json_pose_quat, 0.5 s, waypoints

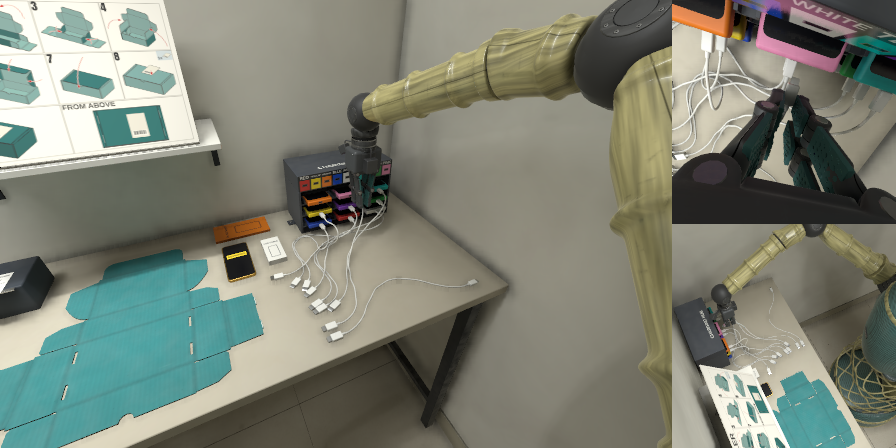R 868 -42 126, -1 0 -100, 45 -89 0, 11. Base. Camera 139 3 532, 83 3 -56, 3 -100 0
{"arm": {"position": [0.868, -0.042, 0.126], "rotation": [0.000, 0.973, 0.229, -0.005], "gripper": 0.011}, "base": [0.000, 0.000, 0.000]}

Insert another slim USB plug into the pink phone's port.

{"arm": {"position": [0.872, -0.035, 0.126], "rotation": [0.000, 0.973, 0.229, -0.004], "gripper": 0.000}}
